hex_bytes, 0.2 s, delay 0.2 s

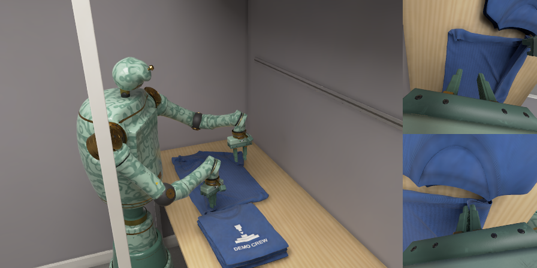R 9 1018 1458, 0 100 0, -69 0 -72, 3. L 155 867 1626, 4 100 -1, -95 4 -29, 35. Base. Camera 1072, -2 41 91, 100 4 0

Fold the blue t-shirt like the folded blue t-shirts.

800800800800800800FF58C77449B48AB852873ADD800800800
